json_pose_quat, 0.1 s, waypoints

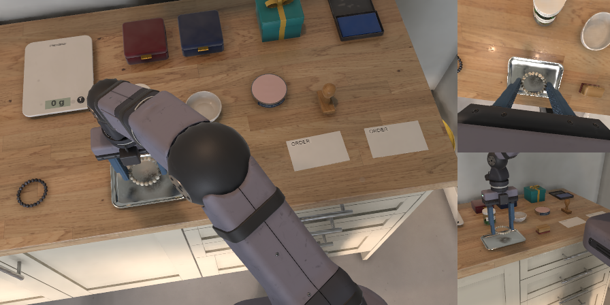R 472 282 59, -1 -1 -100, 0 -100 1, 69. Camera 40 133 981, 43 -3 -90, -15 -99 -4
{"arm": {"position": [0.472, 0.282, 0.059], "rotation": [0.003, 1.000, 0.001, -0.003], "gripper": 0.069}}

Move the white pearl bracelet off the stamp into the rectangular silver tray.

{"arm": {"position": [0.471, 0.282, 0.052], "rotation": [0.001, 1.000, 0.000, -0.002], "gripper": 0.065}}
